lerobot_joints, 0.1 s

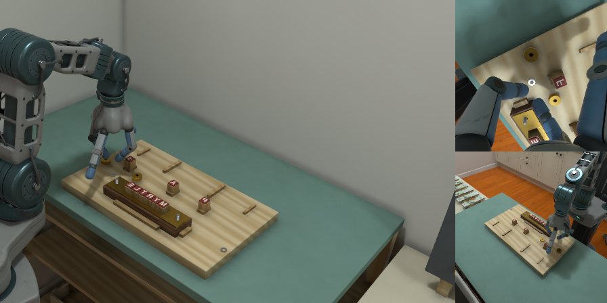R joints -31 14 3 116 0 61 77, 506 181 95, 0 0 -100, 50 -86 0, 16, tips 0 -18 156, 122 0 140, 0 16 154, -122 0 140. Torso joints 532. Camera -205 -935 956, 61 59 -53, 74 -67 10
{"j1.pos": -31.2, "j2.pos": 14.1, "j3.pos": 3.2, "j4.pos": 115.8, "j5.pos": -0.2, "j6.pos": 61.1, "j7.pos": 77.1, "grip.pos": 10, "thumb_x.pos": 0.0, "thumb_y.pos": -18.4, "thumb_z.pos": 155.6, "index_x.pos": 122.2, "index_y.pos": 0.0, "index_z.pos": 139.8, "middle_x.pos": 0.0, "middle_y.pos": 16.3, "middle_z.pos": 154.3, "ring_x.pos": -122.0, "ring_y.pos": 0.0, "ring_z.pos": 140.0, "t1.pos": 532.4}

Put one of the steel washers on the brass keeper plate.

{"j1.pos": -31.3, "j2.pos": 14.2, "j3.pos": 5.6, "j4.pos": 118.8, "j5.pos": -0.2, "j6.pos": 55.6, "j7.pos": 77.0, "grip.pos": 16, "thumb_x.pos": 0.0, "thumb_y.pos": -22.4, "thumb_z.pos": 156.9, "index_x.pos": 124.3, "index_y.pos": 0.0, "index_z.pos": 138.3, "middle_x.pos": 0.0, "middle_y.pos": 22.7, "middle_z.pos": 157.2, "ring_x.pos": -123.6, "ring_y.pos": 0.0, "ring_z.pos": 138.4, "t1.pos": 532.4}
